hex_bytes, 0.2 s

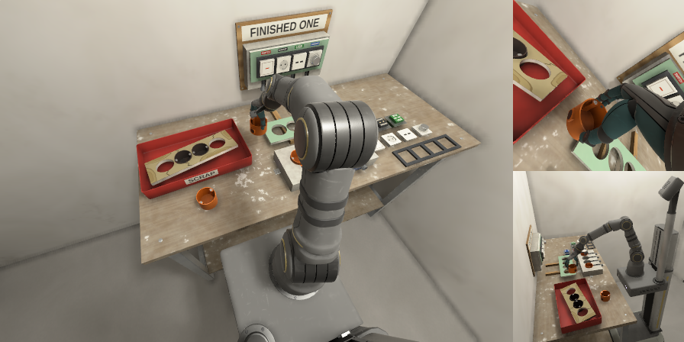R 7 500 569, 0 100 0, -42 0 91, 59, tips 12 6 105, 20 78 107, 5 76 105. Base. Camera 642, 0 82 57, 100 0 0

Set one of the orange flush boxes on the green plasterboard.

5BE7A780080B80362E73C800800800800800800800800800800800800
